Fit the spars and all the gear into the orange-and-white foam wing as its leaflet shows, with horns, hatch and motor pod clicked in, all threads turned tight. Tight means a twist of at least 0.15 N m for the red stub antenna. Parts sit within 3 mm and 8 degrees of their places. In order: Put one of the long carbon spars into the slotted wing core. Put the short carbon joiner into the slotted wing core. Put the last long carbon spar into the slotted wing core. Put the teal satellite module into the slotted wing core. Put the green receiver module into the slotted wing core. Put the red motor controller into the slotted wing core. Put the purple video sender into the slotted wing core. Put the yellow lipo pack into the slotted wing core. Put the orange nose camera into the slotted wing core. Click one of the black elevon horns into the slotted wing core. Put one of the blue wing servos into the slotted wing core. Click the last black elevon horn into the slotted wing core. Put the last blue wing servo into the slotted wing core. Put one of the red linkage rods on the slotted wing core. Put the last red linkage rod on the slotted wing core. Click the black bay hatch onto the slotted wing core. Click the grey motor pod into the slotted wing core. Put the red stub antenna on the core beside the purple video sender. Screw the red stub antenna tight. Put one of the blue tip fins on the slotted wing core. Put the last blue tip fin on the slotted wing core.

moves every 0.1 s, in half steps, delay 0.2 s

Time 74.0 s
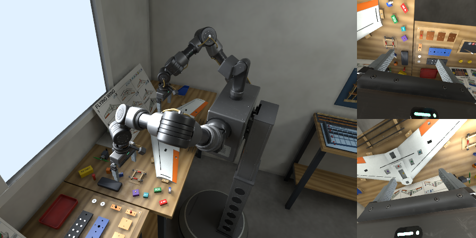C538 R488706536500600500456500410110e541606564 L453702411500600500456500410110e505613379

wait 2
Re496498500 Le496498498
R500502500e492494502 Le494494496
Re488490502 L500502500e490490494
Re486486502 Le488488494
Re484484502 Le486486492
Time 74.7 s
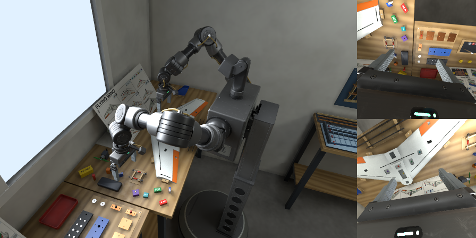C538 R488706536500600500456500410110e541605564 L453702411500600500456500410110e504613379

Re482482502 Le484484492
Re480480502 Le484482492
Re478480502 Le482480492
Re478480502 Le480480492
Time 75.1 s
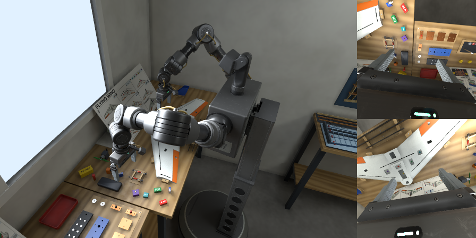C538 R488706536500600500456500410110e538602564 L453702410500600500456500410110e502610378

Re478480500 Le480480492
Re478480500 Le480480494
Re478480500 Le480478494
Re478482500 Le480480494
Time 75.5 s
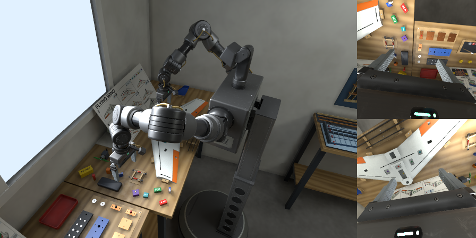C538 R488707536500600500456500410110e533598564 L453702411500600500456500410110e498606376

Re480484500 Le482482496
Re482486500 L502498502e484484496
Re486488500 L502498502e488486498
R500498500e490490500 Le490488498
